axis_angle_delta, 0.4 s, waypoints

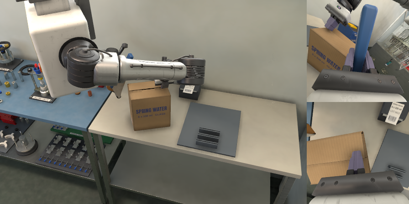R 444 85 1109, 11 45 -88, 98 -22 1, 0. L 291 236 1152, 16 -99 2, -91 -14 38, 22. Base. Camera -31 -1027 2039, 27 71 -66, 93 -37 -3

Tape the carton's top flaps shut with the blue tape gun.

right position: 0.0 0.0 -0.4; rotation: -0.93 0.32 -0.20 0.3; gripper: 0.0
left position: -7.5 -5.1 4.7; rotation: -0.50 -0.41 -0.76 22.0; gripper: 0.0
base: 0.0 0.0 0.0
